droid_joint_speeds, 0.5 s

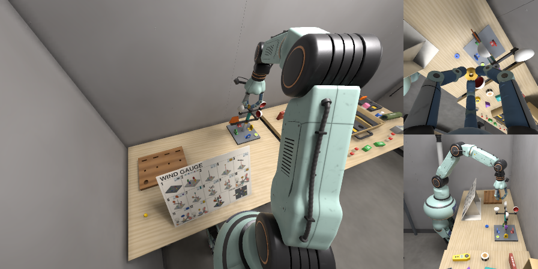R joints 22 30 77 3 68 46, 524 -208 309, -1 1 -100, 36 -93 -1, 21, tips 0 -18 146, 17 9 146, -16 10 146. Torso joints 305. Base. Camera 43 190 771, 60 -17 -78, -27 -96 0

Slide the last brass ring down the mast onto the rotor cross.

[0.13, 0.40, -0.72, 0.01, 0.32, -0.01, 0.96, 0.000, 0.000, 0.000, 0.000, 0.000, 0.000, 0.000, 0.000, 0.000, 0.000, 0.000, 0.000, 0.000]
